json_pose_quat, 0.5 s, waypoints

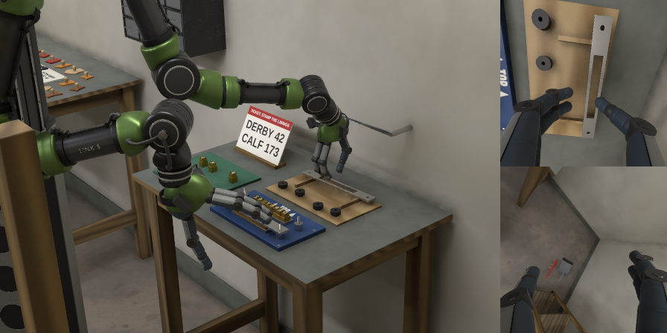R 362 -230 229, 67 -2 -74, 74 -2 67, 126, tips 0 -75 146, 12 74 147, -12 74 147. L 545 422 62, -1 0 -100, 72 69 -1, 32, tips 0 25 146, 12 -24 147, -12 -24 147. Base. Camera 514 -1386 888, -9 91 -41, 100 8 -4
{"right": {"position": [0.362, -0.230, 0.229], "rotation": [0.258, 0.670, 0.650, 0.250], "gripper": 0.126, "thumb": [0.000, -0.075, 0.146], "index": [0.012, 0.074, 0.147], "middle": [-0.012, 0.074, 0.147]}, "left": {"position": [0.545, 0.422, 0.062], "rotation": [0.006, -0.391, -0.920, 0.002], "gripper": 0.032, "thumb": [0.000, 0.025, 0.146], "index": [0.012, -0.024, 0.147], "middle": [-0.012, -0.024, 0.147]}, "base": [0.000, 0.000, 0.000]}

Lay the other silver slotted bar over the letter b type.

{"right": {"position": [0.361, -0.230, 0.229]}, "left": {"position": [0.559, 0.437, 0.048], "rotation": [0.000, -0.387, -0.922, 0.000], "gripper": 0.033, "thumb": [0.000, 0.025, 0.145]}}
